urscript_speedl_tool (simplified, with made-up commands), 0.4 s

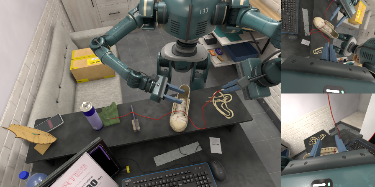R 114 612 451, 91 29 -28, -30 3 -95, 44. L 250 479 375, -36 85 38, -8 -43 90, 2. Base. Camera 785, -7 79 61, 100 9 0

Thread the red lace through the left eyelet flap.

right: speedl(in_tool([0.000, 0.000, 0.000, 0.00, 0.00, 0.00]), a=5)
right: rq_move(152)
left: speedl(in_tool([-0.046, -0.065, 0.087, -0.54, 0.16, -0.37]), a=5)
left: rq_move(254)
set_base([0.000, 0.000, 0.000])
